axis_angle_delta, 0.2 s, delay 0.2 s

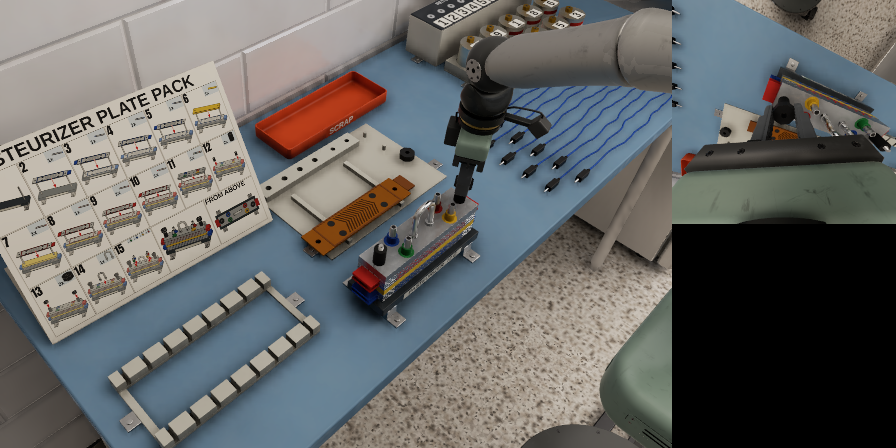R 476 119 1010, 0 0 -100, -47 88 0, 29. Base. Camera 95 825 1724, 47 -50 -73, -70 -71 4

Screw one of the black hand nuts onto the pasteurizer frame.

position: 0.0 0.0 0.0; rotation: 0.00 0.00 1.00 1.2; gripper: 4.4
base: 0.0 0.0 0.0
